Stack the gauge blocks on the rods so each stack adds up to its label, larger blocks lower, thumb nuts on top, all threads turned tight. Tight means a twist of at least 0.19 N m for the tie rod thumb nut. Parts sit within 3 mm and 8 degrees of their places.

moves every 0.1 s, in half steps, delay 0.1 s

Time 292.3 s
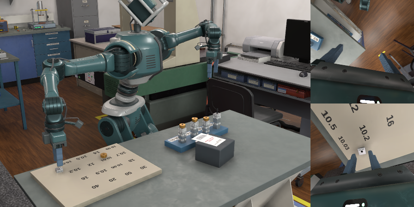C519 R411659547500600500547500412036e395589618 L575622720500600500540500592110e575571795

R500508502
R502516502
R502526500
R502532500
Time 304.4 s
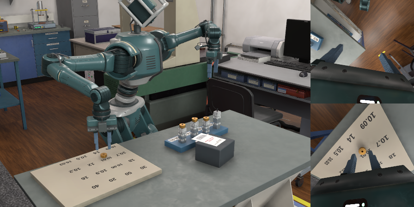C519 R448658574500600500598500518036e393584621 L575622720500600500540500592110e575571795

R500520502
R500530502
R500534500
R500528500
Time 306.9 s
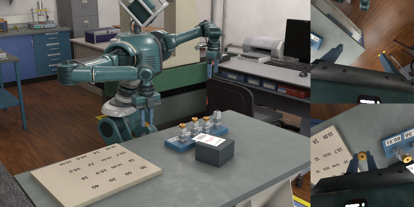C519 R493642598500600500585500553024e415588598 L575622720500600500540500592110e575571795

R589480550500474500500
R589480550500474500500
R589480550500474498500
R589480548502474498500
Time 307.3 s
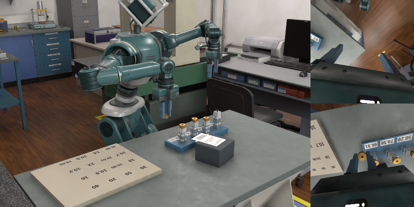C519 R513637609499600500573501569024e439590587 L575622720500600500540500592110e575571795

R589478548502472500500
R589478550500472500500e615496499
R589480550500474498500e610490508
R589480550500474498500
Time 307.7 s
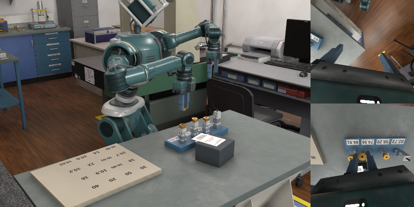C519 R532632619499600500557500582024e464591585 L575622720500600500540500592110e575571795

R589480548500474500500
R589480548500472500500
R589482550502472498500
R585484549502474498500
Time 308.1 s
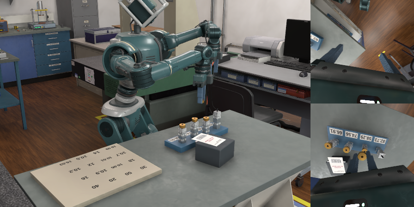C519 R552628630499600500539500592024e488589590 L575622720500600500540500592110e575572795

R575490543500474500500
R563496535500474500500
R542504523500480498500
R523510511500488498500
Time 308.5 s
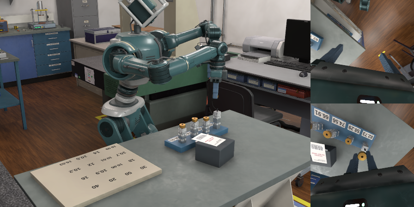C519 R568626639499600500520500598024e505588600 L575622720500600500540500592110e575572795

R509508504502494498500
hold
R500500500500500500500
hold
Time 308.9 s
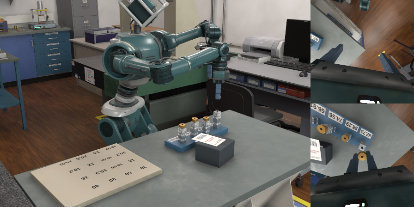C519 R570627640500600500516500599024e507588601 L575622720500600500540500592110e575572795

hold
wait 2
R500508500
R500520500
R500534502
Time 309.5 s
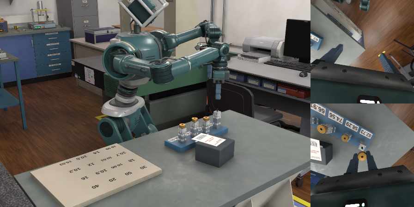C519 R570628640500600500516500599024e507588601 L575622720500600500540500592110e575572795

R500542502
R500538500
R500530500
R498520500
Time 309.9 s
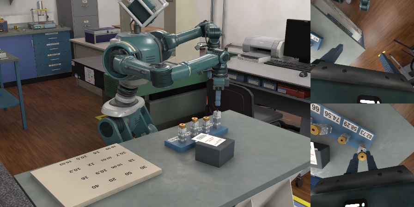C519 R570636640500600500516500599024e507592601 L575622720500600500540500592110e575572795

R498514500
hold
hold
hold
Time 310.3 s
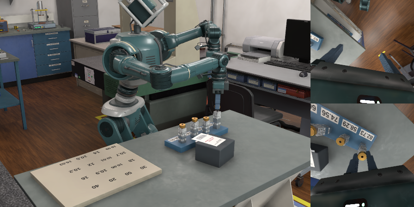C519 R570639640500600500516500599024e506594601 L575622720500600500540500592110e575572795

R500506500
R500512500
R500512500
R500508502
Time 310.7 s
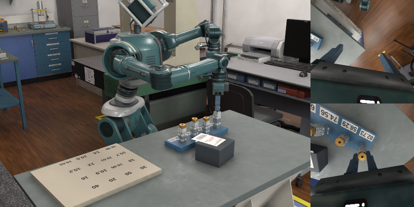C519 R570641640500600500516500599024e506594601 L575622720500600500540500592110e575572795

R500504502
hold
hold
R500504502500544500504
R500504502500590500500
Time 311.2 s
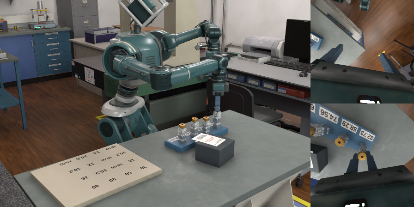C519 R570641640500600500521500598024e506595601 L575622720500600500540500592110e575572795

R500504502500608500500
R500504502500610500500e502498502
R500504502500610502500
R500504502500610502500
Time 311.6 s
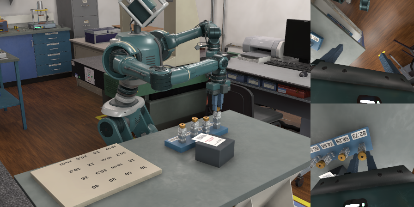C519 R570641639500600500584500554024e506595601 L575622720500600500540500592110e575571795

R500504502500610500500
R500504502500610500500
R500504502500610500500
R500504502500610500500
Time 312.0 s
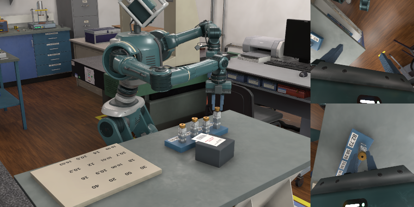C519 R570641639500600500597500475024e506595601 L575622720500600500540500592110e575571795

R500504502500610502500
R500504502500610502500
R500502502500610502500
R500502502500610502500
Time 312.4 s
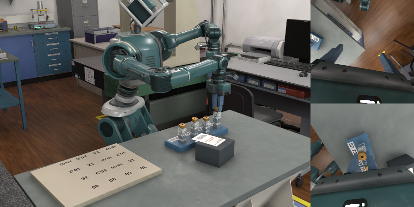C519 R570642640500600500547500412024e506596601 L575622720500600500540500592110e575571795

R500502502500610500500
R500502502500608500500e500500500
R500502502500608502500
R500502502500608502500
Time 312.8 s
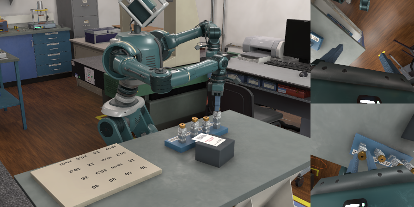C519 R570642640500600500467500405024e506597601 L575622720500600500540500592110e575571795

R500502502500608502500
R500502502500608500500
R500502502500608500500
R500502502500610502500
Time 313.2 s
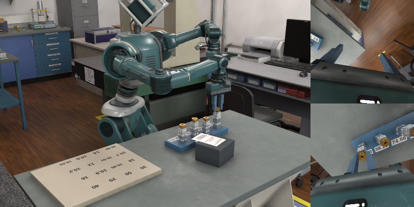C519 R570642640500600500409500459024e506598601 L575622720500600500540500592110e575571795

R500502502500610502500
R500502502500608502500
R500502502500608502500
R500502502500602502509e500500500
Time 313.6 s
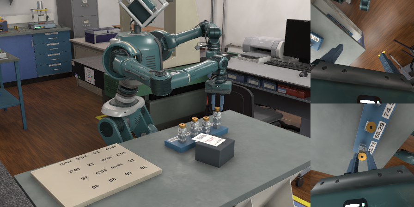C519 R570642640500600500408500539024e506599601 L575622720500600500540500592110e575571795

R500502502500564502500
R500502500500516502510
R500502500500462500508
R500500500500418498500
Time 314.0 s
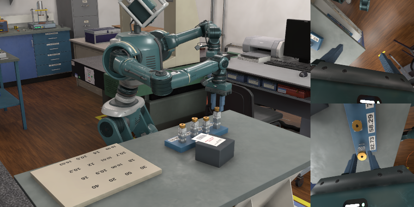C519 R570642640500600500426500567033e506599602 L575622720500600500540500592110e575572795

R500500500502400498500
R500500500500396500500
R500500498500396500500
R500498500500396500500
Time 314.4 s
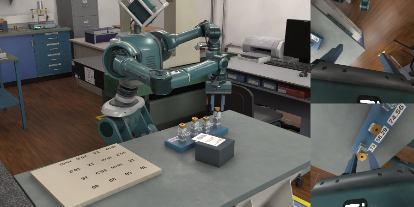C519 R570642640500600500400500499032e506599601 L575622720500600500540500592110e575572795

R500498500500398500500
R500500500500396500500
R500502500502396500500
R500500500502396498500
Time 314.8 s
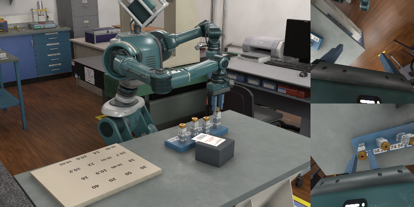C519 R570642640500600500430500428032e506598601 L575622720500600500540500592110e575572795

R500500500500398498500
R500500500500398500500
R500500500500396500500
R500500500502396500500
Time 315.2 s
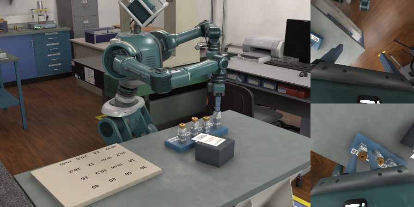C519 R570642640500600500501500400032e506597601 L575622720500600500540500592110e575572795

R500500500502396500500
R500500500500396498500
R500500500500396498500
R500500500500396500500
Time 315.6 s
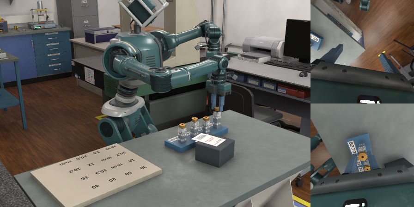C519 R570642640500600500571500430032e506596601 L575622720500600500540500592110e575572795

R502500500500398500500
R500500500500398500500
R500500500502396500500
R500500500502396500500
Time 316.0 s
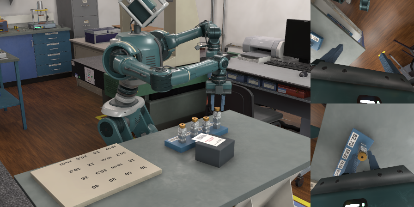C519 R570642640500600500600500500032e506596601 L575622720500600500540500592110e575572795

R500500500500396500500
R500500500500396500500
R500500500500396500500
R500500500502398500500
